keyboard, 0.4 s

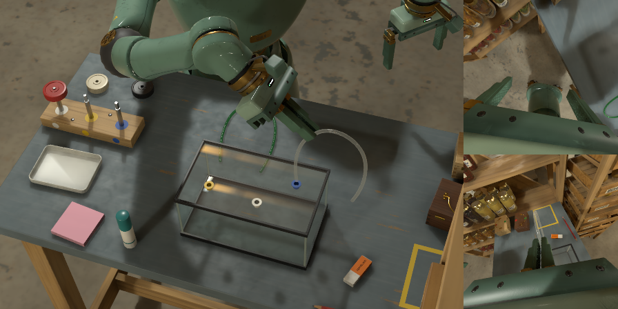R 72 967 824, 69 64 -32, -42 0 -91, 5. L 309 1121 1154, 0 100 0, -90 0 -43, 110. Camera 1245, -4 78 63, 100 6 0

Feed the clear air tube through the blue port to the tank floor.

R> a2 f2 s3 x5
